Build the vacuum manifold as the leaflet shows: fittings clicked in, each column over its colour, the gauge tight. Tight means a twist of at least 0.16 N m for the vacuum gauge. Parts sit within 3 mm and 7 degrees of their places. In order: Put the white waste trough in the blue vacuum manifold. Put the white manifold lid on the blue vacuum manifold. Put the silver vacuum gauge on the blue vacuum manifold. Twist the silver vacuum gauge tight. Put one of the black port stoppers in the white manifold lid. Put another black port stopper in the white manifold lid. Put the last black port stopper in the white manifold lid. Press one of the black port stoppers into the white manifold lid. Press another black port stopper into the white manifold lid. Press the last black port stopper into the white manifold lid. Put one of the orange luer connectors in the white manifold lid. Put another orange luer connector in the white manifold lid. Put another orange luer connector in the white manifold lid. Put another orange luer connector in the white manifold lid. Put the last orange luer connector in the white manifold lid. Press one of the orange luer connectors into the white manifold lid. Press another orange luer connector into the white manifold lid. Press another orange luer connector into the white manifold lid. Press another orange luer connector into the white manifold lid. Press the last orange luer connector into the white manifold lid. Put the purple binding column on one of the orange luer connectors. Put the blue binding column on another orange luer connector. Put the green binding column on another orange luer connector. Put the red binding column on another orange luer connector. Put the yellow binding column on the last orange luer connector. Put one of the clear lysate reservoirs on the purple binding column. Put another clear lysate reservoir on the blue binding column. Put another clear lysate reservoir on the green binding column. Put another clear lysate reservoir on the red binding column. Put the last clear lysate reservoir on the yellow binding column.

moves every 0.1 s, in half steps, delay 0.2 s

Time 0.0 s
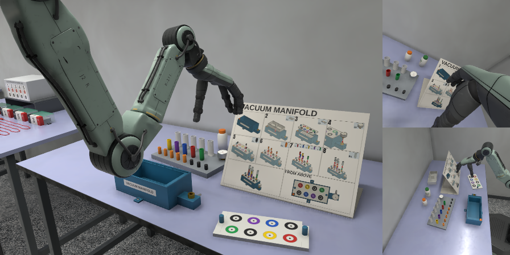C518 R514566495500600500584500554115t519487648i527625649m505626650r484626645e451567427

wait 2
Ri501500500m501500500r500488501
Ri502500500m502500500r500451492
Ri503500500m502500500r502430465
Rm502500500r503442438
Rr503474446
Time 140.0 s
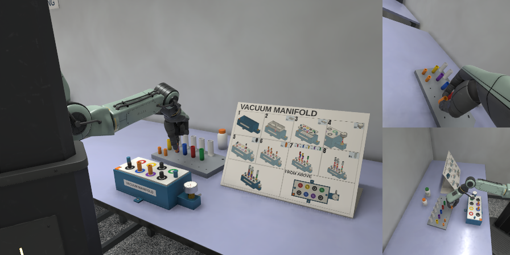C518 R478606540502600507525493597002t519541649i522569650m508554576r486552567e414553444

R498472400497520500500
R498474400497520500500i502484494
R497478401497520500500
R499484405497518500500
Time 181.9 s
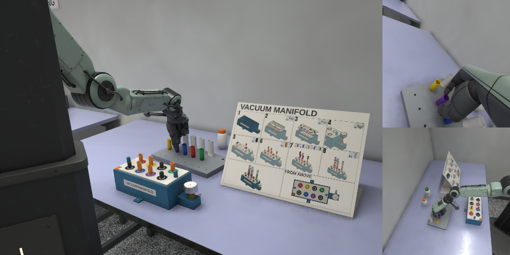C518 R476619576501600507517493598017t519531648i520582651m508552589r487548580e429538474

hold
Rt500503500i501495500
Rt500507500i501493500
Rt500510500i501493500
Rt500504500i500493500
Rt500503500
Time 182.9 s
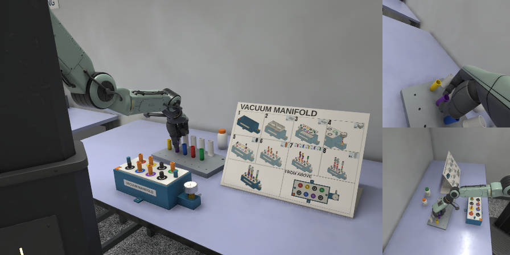C518 R476619576502600507517493598005t519538649i521572650m508552589r487548580e429538474

Rt502517495i502485495m500500496r500500497
Ri502484495m500500496r500500497
Rm500500496r500500497
Rm500500496r500501497
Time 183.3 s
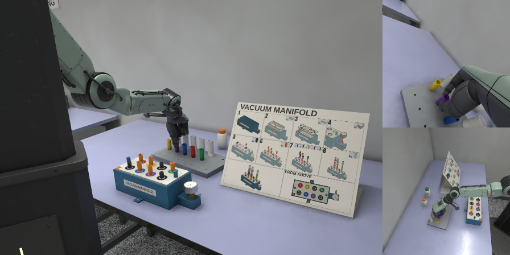C518 R476619576502600507517493598003t519540648i522571650m508553584r487548575e429538474

R500488500i502484494m500500496r500501497
R500470500
R498456490m500501497r500501497
R493452469
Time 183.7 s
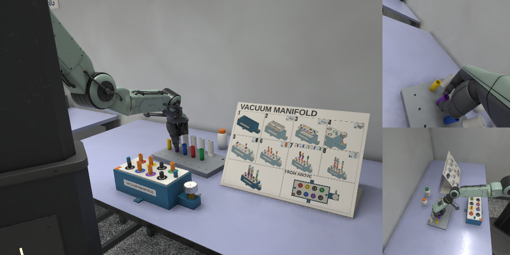C518 R476618576502600507517493598003t519540648i522571650m508553579r486549571e429538473

R490452455500502500500
R487456441500504500500m500500499r500502499
R485460428499504501500
R483466416499504501500
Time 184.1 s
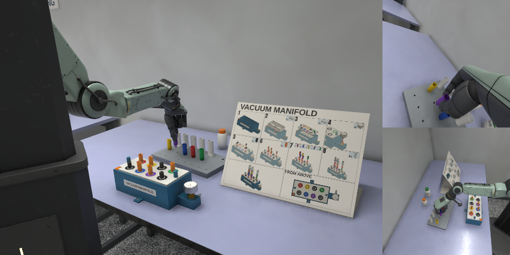C518 R475606569502600507518492598003t519540648i521571650m508554577r486550568e423546462

R482466406499506501500
R479468400499506501500
R479470397499506501500
R479472397499506501500
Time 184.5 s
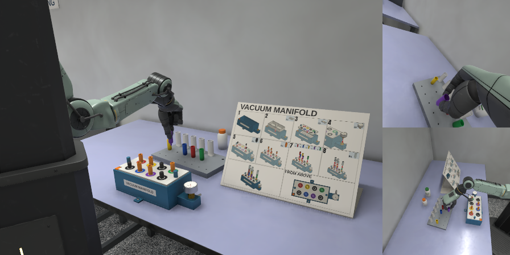C518 R471598550502600508522492597003t519540648i521571650m508554576r486552568e413553446

R480472399499506501500
R480474399499504501500
R480474399497504500500
R480476399497506500500
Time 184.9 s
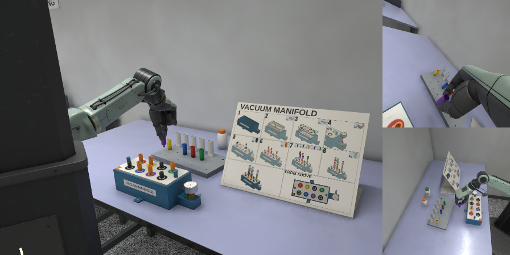C518 R467592527502600508527492596003t519540648i521571650m508554576r486552568e402556431

R480482402499506501500
R482488409499504501500
R483494418497504500500
R487502435497504500500
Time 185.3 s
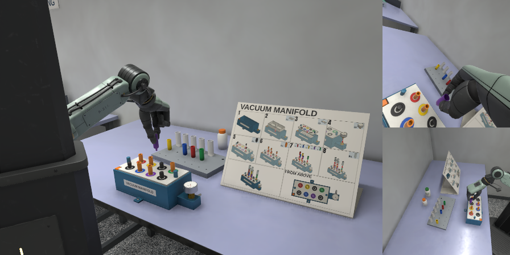C518 R462587506502600508531492595003t519540648i521571650m508554576r486552568e389556420

R490514452
R495518470
R500518486
R500514497
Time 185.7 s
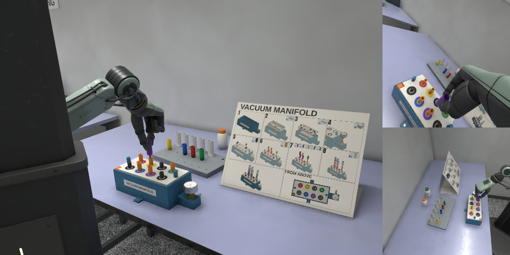C518 R459588493503600507533492594003t519540648i521571650m508554576r486552568e380554417

hold
R500502500
hold
hold
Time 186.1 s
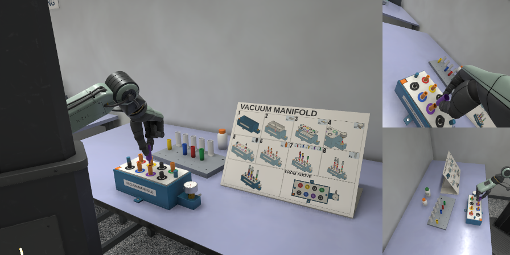C518 R459590492503600507533493594003t519540648i521571650m508554576r486552568e380554416

R500504500499500501500
R501506501497500503500t503517495
R500508503
R499510501
R499508499
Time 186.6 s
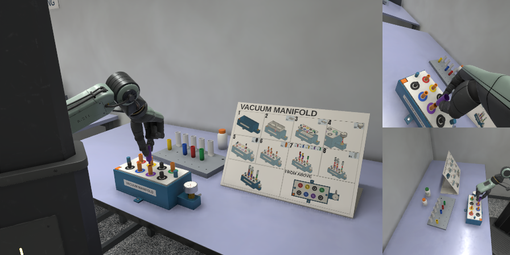C518 R459591492502600506533494594003t519540648i521571650m508554576r486552568e380554417

R500508500
R500510500
R500510500
R500510500
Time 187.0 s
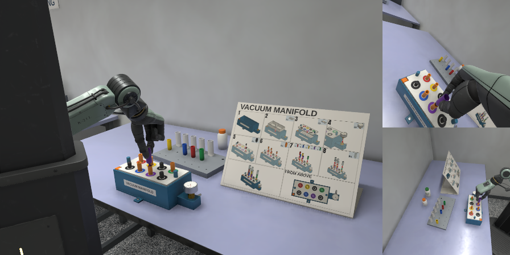C518 R459593492501600506533494594003t520540648i521571650m508554576r486552568e380554416

R500510500
hold
hold
Rt502513496i502489496
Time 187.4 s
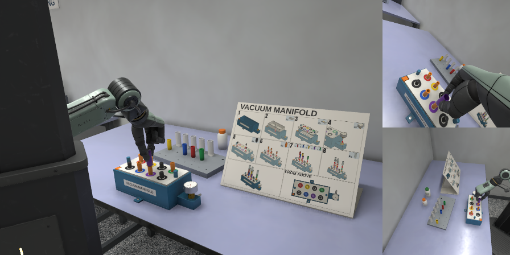C518 R459595492501600506533494594003t520540648i521571650m508554576r486552568e380554416

R500502500t501504499i501496499
Rt500499500i500501500
R500500500
Rt500499500
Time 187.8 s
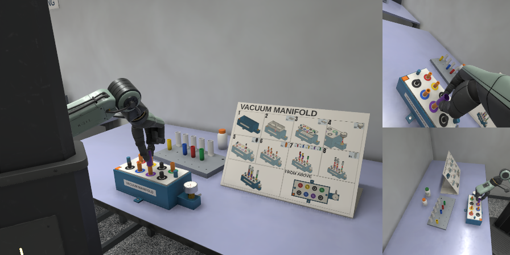C518 R459595492501600506533494594006t520539648i521573650m508554576r486552568e380554416

R500498500t500499500i500501500
Rt500497500i499502500
R500494500t500493500i499507500m500499503r500499503
R500478500i499507500m500500505r500499506
R501460501m500497507r500499506
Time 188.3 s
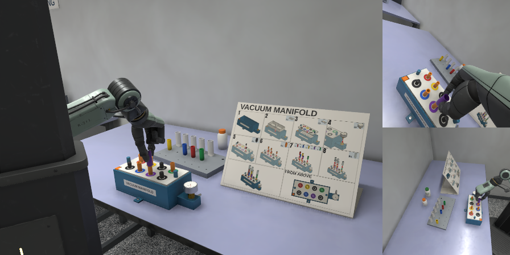C518 R459595492501600505533494594009t519536648i521575650m508554576r486552568e380554416

R503438508m500499508r500499506
R506424520m500501505r500498505
R517438549500496500500m499502504r500498505
R528464578500494500500m499500503
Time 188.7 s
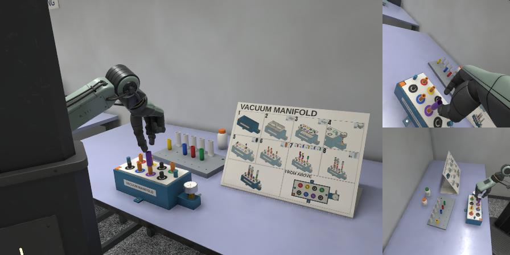C518 R460582494502600506533494594017t519531648i520581650m508552586r487550577e384555419

R534490595500494500500m500500503
R534508598500492500500m500500502
R534514598501492501500
R533516597503494500500
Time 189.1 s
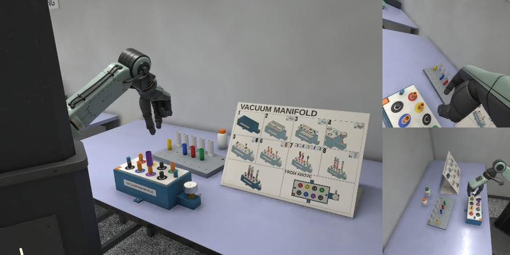C518 R467578513501600505528495596017t519531648i520581650m508552589r487548580e401556429

R533516597504494498500
R533516597501492499500
R534516598501494499500
R534516598504494498500
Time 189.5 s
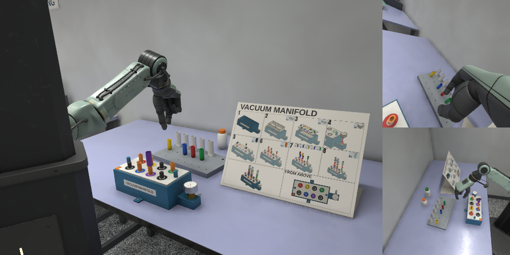C518 R474582534501600505522495597017t519531648i520581650m508552589r487548580e414553443

R534518595504494498500
R534522592503494500500
R529538583501494499500
R525556567503494497500
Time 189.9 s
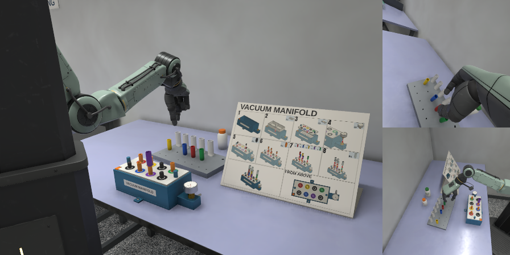C518 R481586556500600506518494598017t519531648i520581650m508552589r487548580e425547458

R517566546504496498500
R509566525504498498500
R505558510
R501548501501500499500
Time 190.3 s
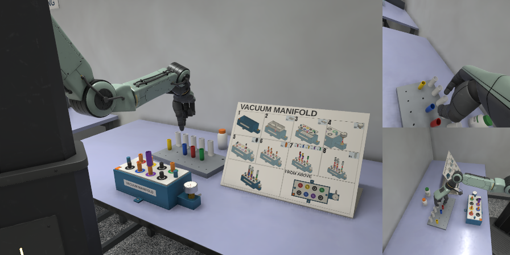C518 R485599568500600506514494599017t519531648i520581650m508552589r487548580e431541467

R501534499
R501522499
R501512499
hold
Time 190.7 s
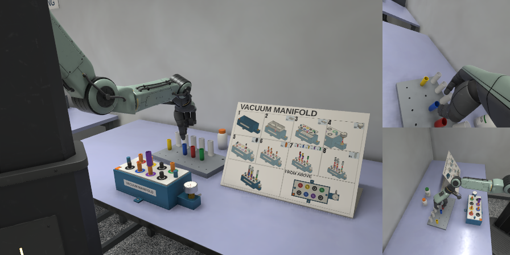C518 R485606568501600507514493599017t519531648i520581650m508552589r487548580e431540468

hold
hold
R499518501
R499536501
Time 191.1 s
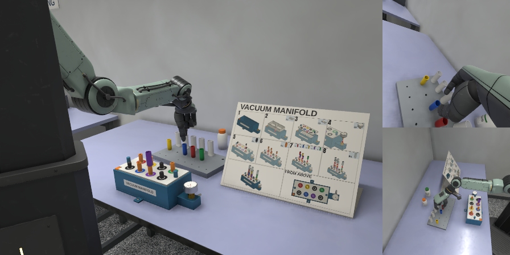C518 R485607568501600507514493599017t519531648i520581650m508552589r487548580e431541468

R499542499500498500500
R500540500
R500532500
R500522500
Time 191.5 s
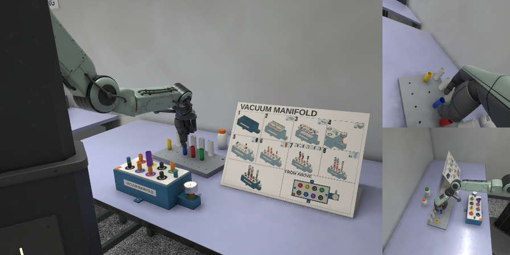C518 R485616568501600507513493599017t519531648i520581650m508552589r487548580e433539469

hold
hold
R500500500
hold
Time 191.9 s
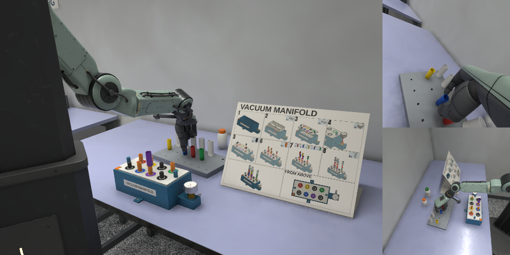C518 R485618568501600507513493599017t519531648i520581650m508552589r487548580e433538470

Rt500501500i500498500
Rt500505500i500494500
Rt500508500
R497500500t500509500i501494500
Rt500503500i501494500
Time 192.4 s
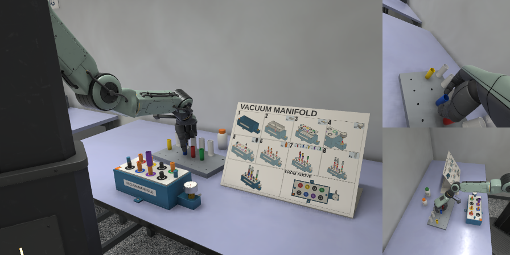C518 R485619568501600507513493599013t519534648i520578650m508552589r487548580e433538470

Rt500503500
Rt500502499i500496499
Rt501510497i501491497m500500497r500500497
Rt502517494i503485494m500500496r500500496
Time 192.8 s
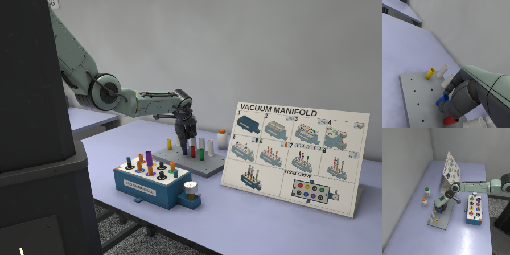C518 R485619568501600507513493599005t519538649i521573651m508552589r487548580e433539470

Ri503485494
Rt502517495i503484495m500500496r500500497
Ri502484495m500500496r500500497
Rm500500496r500500497
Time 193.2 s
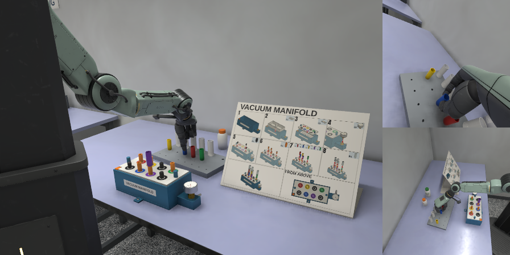C518 R485619568501600507513493599003t520540648i522572650m508553586r487548576e433539470

Rm500500496r500501497
Rm500500496r500501497
R500496500
R500478500m500501497r500501497
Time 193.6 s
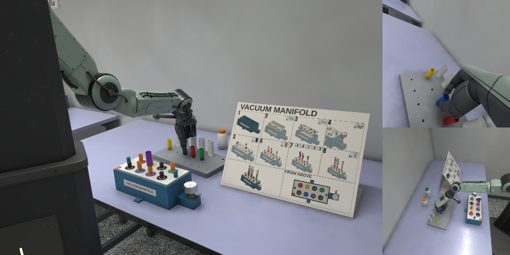C518 R485619568501600507513493599003t519541648i522572650m508553581r487549572e433539470

R498460496
R491452480
R481450465m500500499r500502499
R475454451
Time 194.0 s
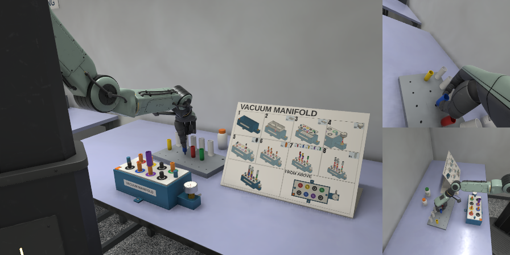C518 R485613567501600507513493599003t519541648i522572650m508554577r487550569e430541467

R469458440500498500500
R463460429
R458462419499498501500
R455462411
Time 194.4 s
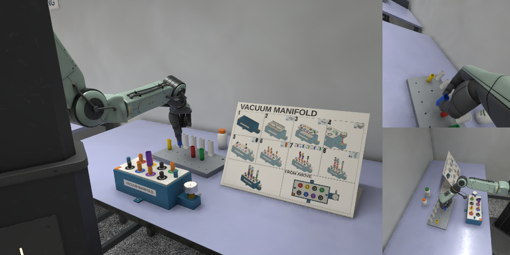C518 R479602556502600508513492599003t519541648i522572650m508554576r487552568e421549454

R451464407499498501500
R451468407
R451470407499498501500
R451470407497496503500
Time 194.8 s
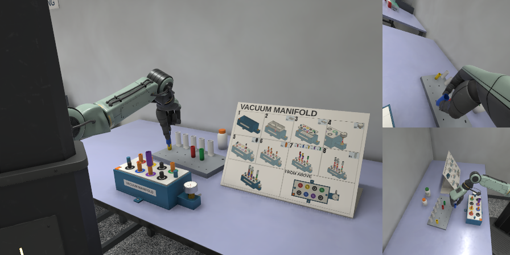C518 R469594536502600508512492599003t519541648i522572650m508554576r487552568e409555438

R451474407
R452478408
R457484418499498501500t503516495
R463492429
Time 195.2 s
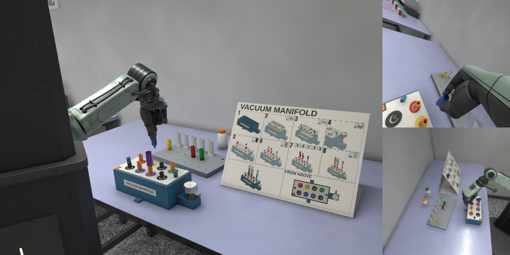C518 R458587516501600508511492599003t519541648i522572650m508554576r487552568e395556425

R472504446
R480514460
R489520476
R495518490
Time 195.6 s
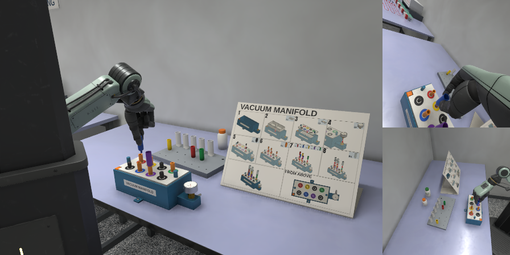C518 R450586501501600508510492599003t520541648i522572650m508554576r487552568e384555417

R499512499
hold
hold
hold
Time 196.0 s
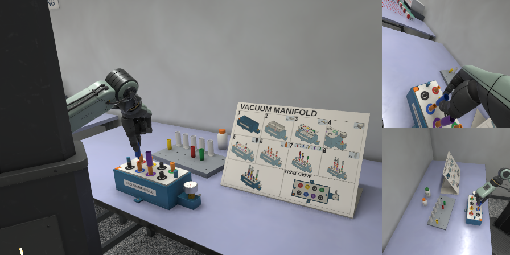C518 R449590499500600507510493599003t520541648i522572650m508554576r487552568e383555416

R499504499
R499510499501498501500
R500512500
R500510500
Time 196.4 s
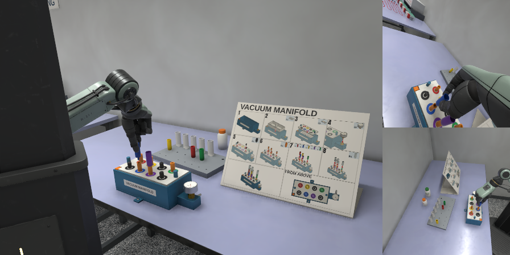C518 R449591499500600508509492599003t520541648i522572650m508554576r487552568e383555416

R500508500
R500508500
R500510500
R501512499
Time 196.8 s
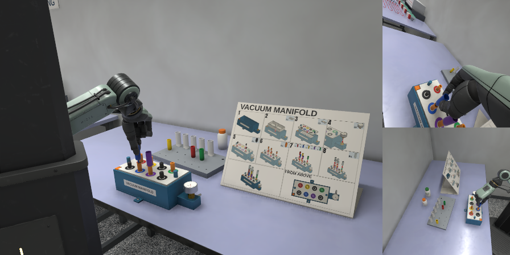C518 R449593499500600508509492599003t520541648i522572650m508554576r487552568e383555416

R501510499
R500508500
Rt504516495
hold
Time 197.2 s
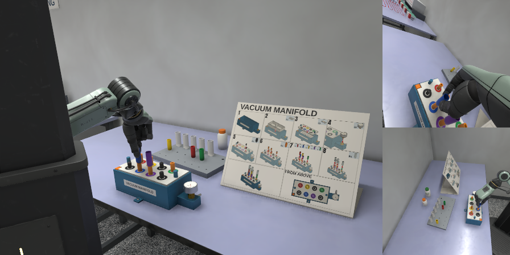C518 R449595499500600508509492599003t520541648i522572650m508554576r487552568e382555416

hold
R500502500t501508498i501492498
Rt499500500i500500501
Ri500501500
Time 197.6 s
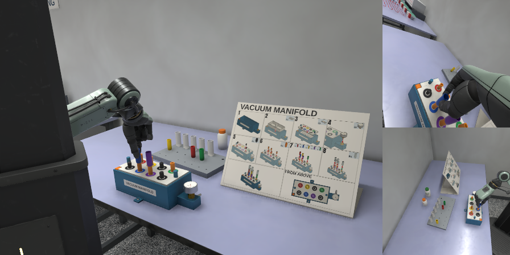C518 R449595499500600508509492599003t521540648i522572650m508554576r487552568e382555416

R500500500t500499500
Rt500499500i500500499
R500498500t500499500i500501500
Rt500495500i499505500m500500501r500500501
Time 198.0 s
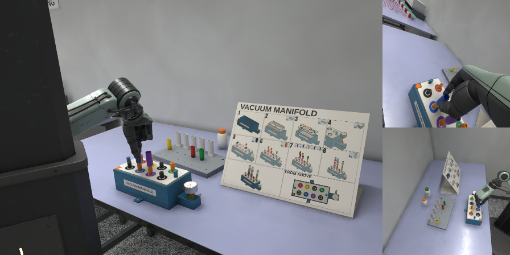C518 R449595499500600508509492599006t520539648i522574650m508554576r487552568e382555416

R500494500t500491500i499508500m500500502r500498505
R500478500t500494500i499506499m500499508r500499506
R501458501i499503500m500499506r500499506
R509434508m500497506r500499506
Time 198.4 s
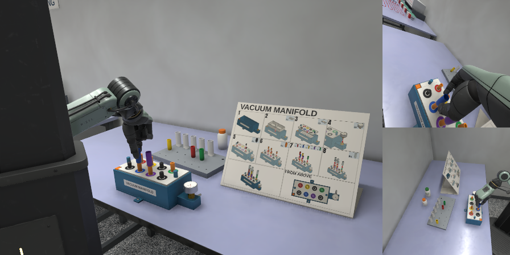C518 R449593499500600508509492599017t520531648i521581650m508553579r487551572e382555416

R518422519500502500500m500498505r500498505
R541442541m500499504r500498504
R563472565499502501500
R576496577m500501502
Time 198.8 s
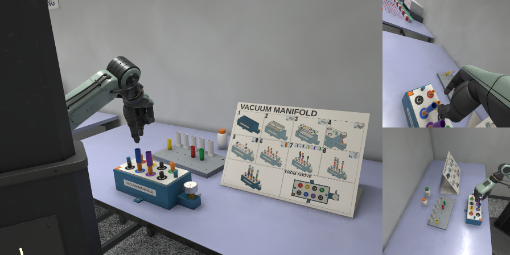C518 R452580502500600508510492599016t520531648i520582650m508550586r487549578e387556419

R579510577500504500500
R576516574501504499500m500501502
R573518574501504499500
R574518576m500501501
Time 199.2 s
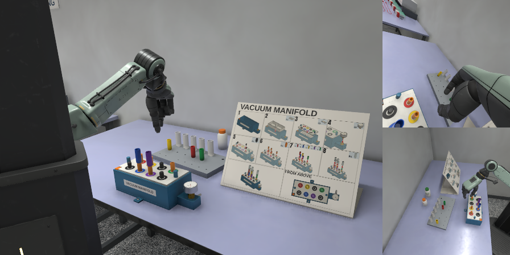C518 R471580521499600507512493599016t520531648i520582650m508551588r487548580e409555436

R576518577500504497500
R577518576
R574522573503504497500
R566536565503504497500
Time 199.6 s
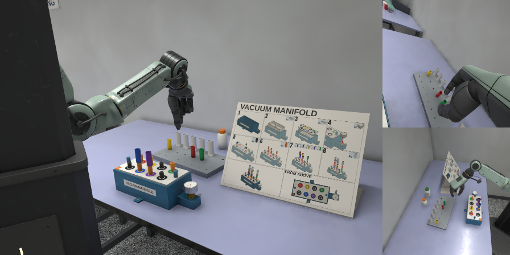C518 R485583535500600506514494599017t520531648i520582650m508552589r487548580e421551446

R555550555
R539562540
R525570523500502497500
R512564511
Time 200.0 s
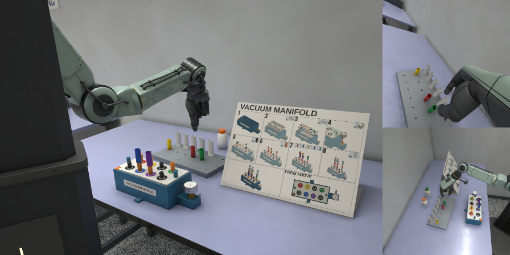C518 R500594550500600506516494599017t520531648i520582650m508552589r487548580e435542459

R504552504503502497500
R500538500
R500526497
R499514499
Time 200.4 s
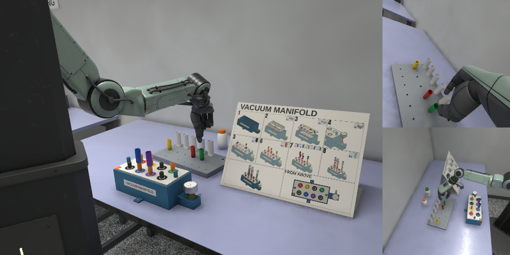C518 R502605552501600507517493598017t520531648i520582650m508552589r487548580e437541461

R500504500
hold
hold
R501518499
R501536499
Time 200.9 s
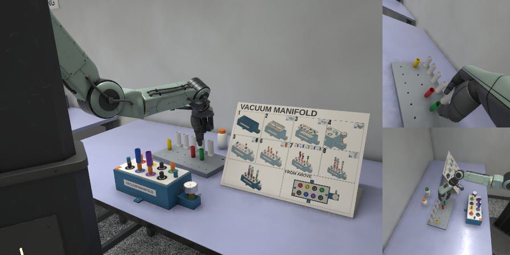C518 R502607552502600507517493598017t520531648i520582650m508552589r487548580e437541461

R501542499
R501540499500502500500
R499534499
R499522499500500500500
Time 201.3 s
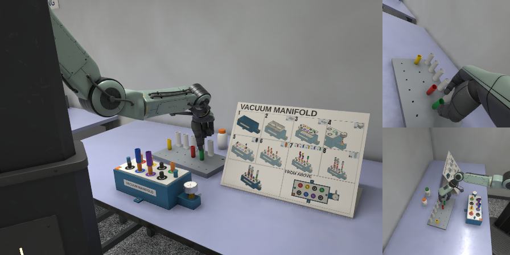C518 R502614551501600507517493598017t520531648i520582650m508552589r487548580e438540462

R500510500
hold
R500500500
hold
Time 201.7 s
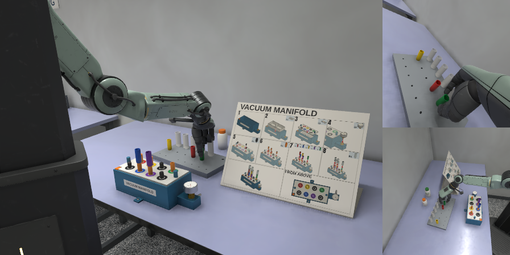C518 R502619551501600507517493598017t520531648i520582650m508552589r487548580e439539463

Rt500501500i500497499
Rt500504501i501494500
Rt500508500
Rt499505500i500495500
Rt499505500i500494500
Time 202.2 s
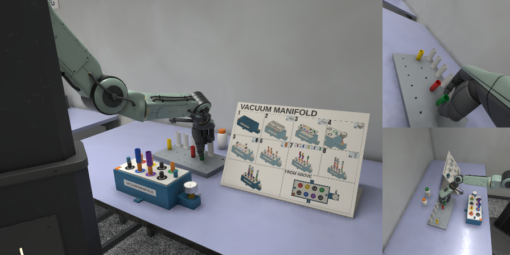C518 R502619551501600507517493598011t520535649i521577650m508552589r487548580e439539463

Rt500504500
Rt501503499i501496499
Rt501509497i501491497m500500498r500501498
Rt502515495i503485495m500500496r500500496
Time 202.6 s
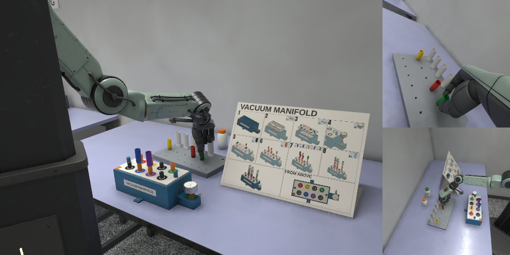C518 R502619551501600507517493598005t519539649i521573651m508552589r487548580e439539463

Rt502517494i503484494
Rt502517495i503483494m500500496r500500497
Rt501516495m500500496r500500497
Rm500500496r500500497
